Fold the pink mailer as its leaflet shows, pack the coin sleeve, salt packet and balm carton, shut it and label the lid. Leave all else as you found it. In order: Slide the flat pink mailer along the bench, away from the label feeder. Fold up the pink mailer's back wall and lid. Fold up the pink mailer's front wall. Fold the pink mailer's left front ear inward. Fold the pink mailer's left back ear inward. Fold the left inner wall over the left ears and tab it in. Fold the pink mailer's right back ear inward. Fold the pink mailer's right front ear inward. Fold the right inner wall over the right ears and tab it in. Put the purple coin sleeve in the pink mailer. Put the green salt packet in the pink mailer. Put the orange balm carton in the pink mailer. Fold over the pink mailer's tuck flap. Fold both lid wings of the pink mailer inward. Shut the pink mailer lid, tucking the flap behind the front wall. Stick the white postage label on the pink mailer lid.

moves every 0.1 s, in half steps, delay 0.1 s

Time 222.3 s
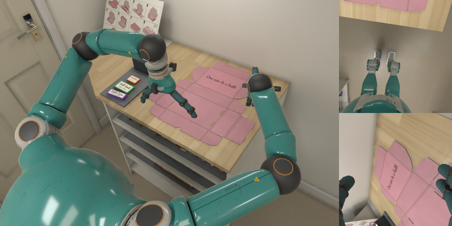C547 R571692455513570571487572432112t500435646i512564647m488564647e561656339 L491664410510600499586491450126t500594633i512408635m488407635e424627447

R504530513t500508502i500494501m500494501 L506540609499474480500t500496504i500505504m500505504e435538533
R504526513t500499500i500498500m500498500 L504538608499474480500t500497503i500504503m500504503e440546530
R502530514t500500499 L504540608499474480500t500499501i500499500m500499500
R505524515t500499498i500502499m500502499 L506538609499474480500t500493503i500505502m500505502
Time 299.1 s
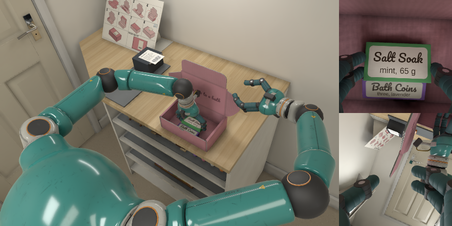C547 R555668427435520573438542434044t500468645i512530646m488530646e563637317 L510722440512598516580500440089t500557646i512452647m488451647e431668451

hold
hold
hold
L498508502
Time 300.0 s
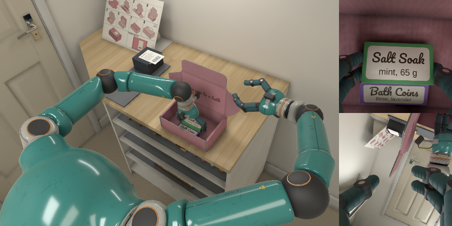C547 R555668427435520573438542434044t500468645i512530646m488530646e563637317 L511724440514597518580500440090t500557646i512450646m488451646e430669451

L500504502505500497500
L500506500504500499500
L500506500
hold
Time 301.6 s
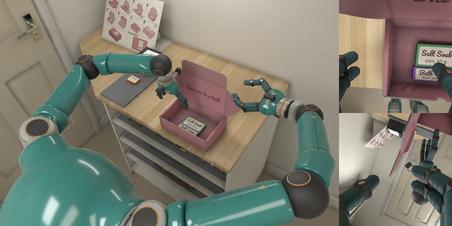C547 R555668427435520573438542434044t500468645i512530646m488530646e563637317 L489701455509597522581506441104t500561646i512441647m488441647e415656458

L407512602491500503500
L411514604491500503500
L415518605491500505500
L416518607491500505500
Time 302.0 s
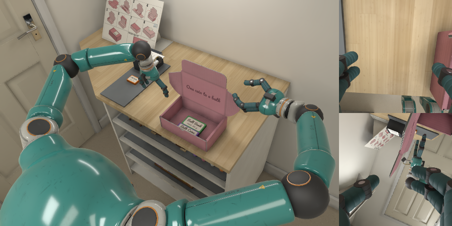C547 R555668426435520573438542434044t500468645i512530646m488530646e563637317 L469704477507598516580503440103t500561646i512440647m488441647e393656461

L416520607491500505500
L414522609493502505500
L414520609493502503500
L415520605493500503500
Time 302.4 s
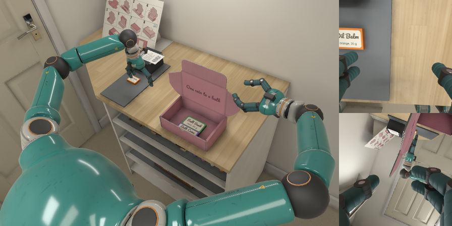C547 R555668426435520573438542434044t500468645i512530646m488530646e563637317 L451708501505600508580501439103t500561646i512440647m488441647e383657460

L420518598496500501500
L449512560
L484504520
hold
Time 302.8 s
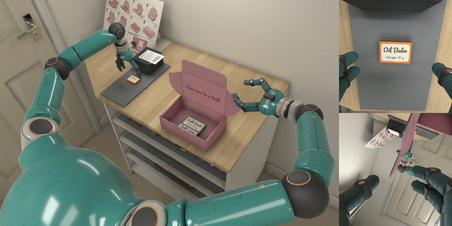C547 R555668427435520573438542434044t500468645i512530646m488530646e563637317 L437712517505600505580499439103t500561646i512440647m488441647e382659460

L502500498
hold
hold
L504526501t500495500i500505500m500505500
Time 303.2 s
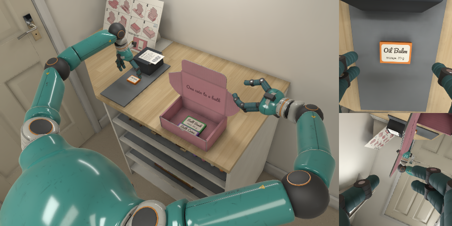C547 R555668427435520573438542434044t500468645i512530646m488530646e563637317 L438712517505600506579500439103t500561646i512440647m488441647e382659460

L508552501500498502500
L506554501i500505500
L502540500500500500500t500497500i500505500m500505500
L500528500i500505500m500505500
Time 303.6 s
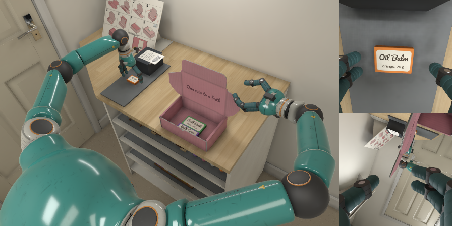C547 R555668427435520573438542434044t500468645i512530646m488530646e563637317 L439721517503600505580500440094t500556646i512445647m488445647e384662460

L500522500t500498500
L500512500t500497500
Lt500496500
Lt500499500i500502500m500502500
Lt500495500i500505500m500506500
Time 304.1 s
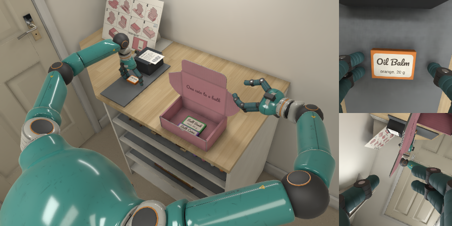C547 R555668426435520573438542434044t500468645i512530646m488530646e563637317 L439724517504600506580500440087t500554645i512449646m488448646e384664460

L500502500502500498500t500491500i500508500m500509500
L498500498512504490500t500490500i500508500m500510500
L497498493521506483500t500491500i500507500m500509500
L497500493515504486500t500493500i500506500m500509500
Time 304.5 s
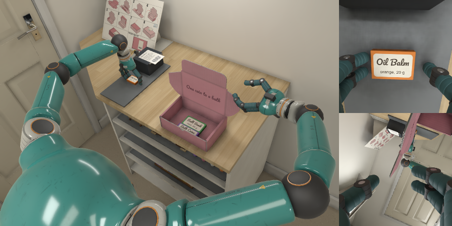C547 R555668426435520573438542434044t500468645i512530646m488530646e563637317 L438724517508599512579501439073t500546645i512457646m488454646e380664460

Lt500495500i500506500m500508500
Lt500493500i500508500m500510500
Lt500493499i500508499m500511499
Lt500493499i500508499m500512499
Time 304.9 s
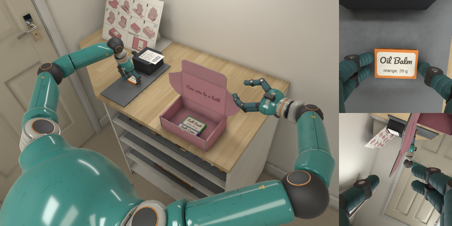C547 R555668426435520573438542434044t500468645i512530646m488530646e563637317 L438724517512598516578500438060t500539645i512464647m488459646e374663458

Lt500492499i500508499m500510500
L500500502498500502500t500492499i500509499
L502502502491502507500i500509499
L504504503488502510500t500491499i500509499
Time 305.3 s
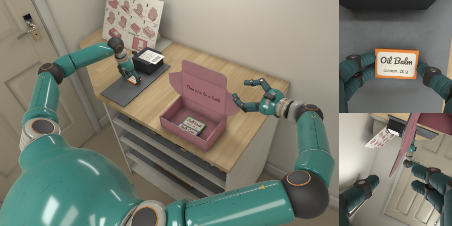C547 R555668426435520573438542434044t500468645i512530646m488530646e563637317 L438724517511598515578500437055t500538645i512465646m488465646e374663459

L502504502491502507500
hold
L500504500
hold
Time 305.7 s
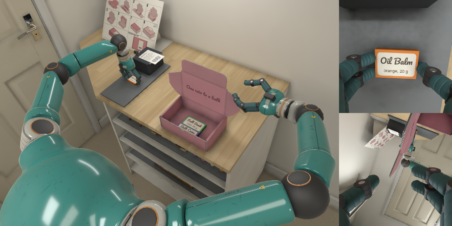C547 R555668426435520573438542434044t500468645i512530646m488530646e563637317 L438724517507599509577500437055t500537645i512465646m488465647e380664460

hold
L500500500
L500486500
L510470488
L537462450500498498500
L562464411
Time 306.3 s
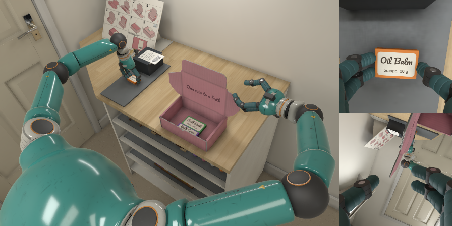C547 R555668427435520573438542434044t500468645i512530646m488530646e563637317 L439721516508599509577500437055t500537645i512465646m488465647e379663460

L571466397502498500500
L573466397502498498500
L573466397
L572466399502498498500
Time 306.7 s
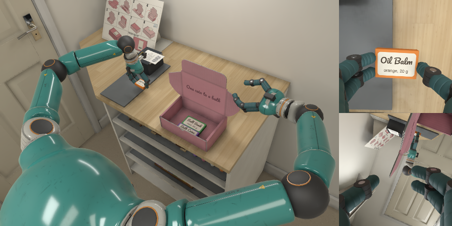C547 R555668426435520573438542434044t500468645i512530646m488530646e563637317 L454713495508599511578501438055t500537645i512465646m488465647e380660460

L576464400505498497500
L578468400505498497500
L582472403e577490501
L585476405502498498500e588490497
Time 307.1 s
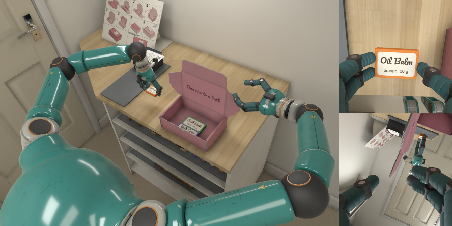C547 R555668427435520573438542434044t500468645i512530646m488530646e563637317 L470706473510598515579502439055t500537645i512465646m488465647e390659461

L591484408e599494491
L596498413502500498500
L597516421
L597536430498498498500
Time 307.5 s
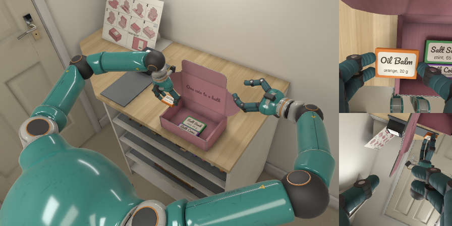C547 R555668427435520573438542434044t500468645i512530646m488530646e563637317 L489702454510598517580503440055t500537645i512465646m488465647e411657459

L595558445494498497500
L582570459494500497500
L546566480
L513550496
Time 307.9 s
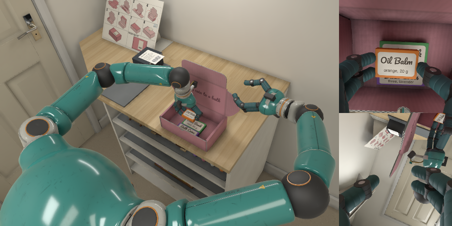C547 R555668426435520573438542434044t500468645i512530646m488530646e563637317 L509714441510598515580501440055t500537645i512465646m488465647e431664451

L498534502
L498522500
hold
hold
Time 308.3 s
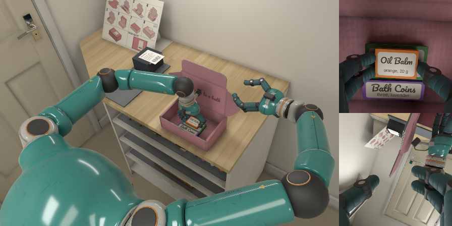C547 R555668427435520573438542434044t500468645i512530646m488530646e563637317 L511721440511598515580500440055t500537645i512465646m488465646e432668450

hold
R492502509t500498500i500502500m500502500 L500500500t500492499i500508499
R485504518 L500496500500500500500t500497500i500504500m500503500
R480504521 L500486500t500501500i500499500m500499500
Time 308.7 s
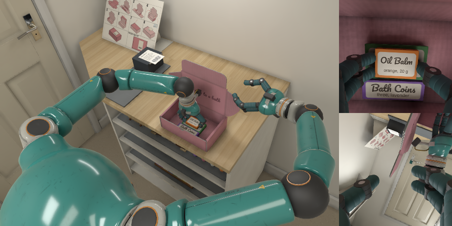C547 R554668427435520574438542434045t500468645i512530646m488530646e563637318 L511721440511598515580500440055t500537645i512465647m488465646e432668450

R482502519498498500500 L500478498502500498500t500502500i500498500m500498500
R482502519 L501474482510504492500t500503500i500497500m500497500
R480504521 L500478465517506485500t500503500i500496500m500496500
R473508528 L501486460521508481500t500509500i500490500m500490500
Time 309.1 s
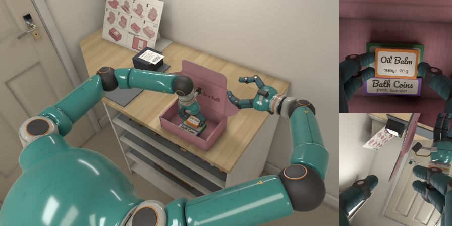C547 R550669432435521573439542433048t500467645i512532646m488531646e563637321 L511718438513597518579500439059t500540645i512463647m488463647e432666451

R465510537 L501496458524508480500t500516500i500483500m500483500
R462512542 L501502458522508479500t500513500i500485500
R467512539505498495500 L499502459519508483500
R480516521528492468500e499512516 L494502466512506490500
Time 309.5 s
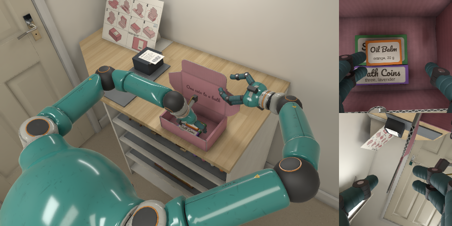C547 R543671439434521572439542433048t500467645i512532646m488532646e562639327 L512716430529590533576500435087t500553646i512449647m488449647e431666451

R494520499550486444500e505514495 L488502476505502497500t500501500
R502516490555484439500 L490502486
R504510490553484442500 L497500495
R498510486553482442500
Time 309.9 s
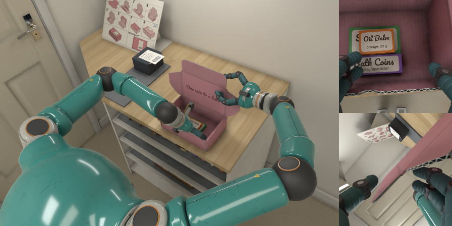C547 R541674441435521573464576446048t500467645i512532646m488532646e563642328 L510716425534586537574500433093t500555646i512446647m488446647e432666450

R491508480553482442500 Lm500499500
R492512478552484444500e508516475
R493522481550486446500
R496532485541488452500t500501500i500501500
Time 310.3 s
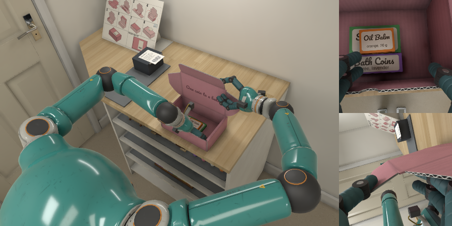C547 R539676437434520572507597478048t500466645i512532647m488532646e565646323 L510716425534587537574500433093t500556646i512446647m488445647e432666450

R500538488530492465500
R503546494t500503500i500506500 Lt500501500
R504552501498502498500t500505500i500509501
R505550507486504512500t500503499i500503501
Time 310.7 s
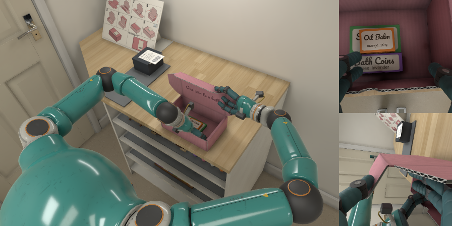C547 R538682434434520573531595502051t500461646i512526646m488532646e566651320 L510716425533587537574500433093t500556646i512446647m488445647e432666450

R503540509480506519500t500508499i500494500m500497500
R503526505483504515500t500514498i500488499m500493499
R502514502t500521497i500486497m500489498
Lt500500499
